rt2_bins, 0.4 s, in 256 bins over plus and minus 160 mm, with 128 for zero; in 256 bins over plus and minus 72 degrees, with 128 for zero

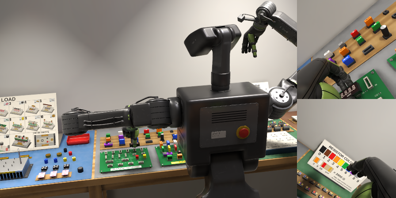R 423 -283 470, 0 0 -100, 100 0 0, 96, tips 15 -12 123, 21 106 124, 4 106 125, -13 107 122, -28 104 102. L 430 286 57, 6 1 -100, -100 0 -6, 15, tips 15 -32 124, 24 -62 125, 6 -61 125, -10 -41 57, -21 -41 52. Base. Camera -997 371 753, 94 -11 -31, -13 -99 -5

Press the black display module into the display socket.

0 128 128 128 128 128 128 0 128 128 128 128 128 128 128 128 128 128 128 128 128 128 128 82 162 126 128 128 128 254 128 128 128 128 128 128 128 128 128 127 127 127 127 127 127 128 128 128
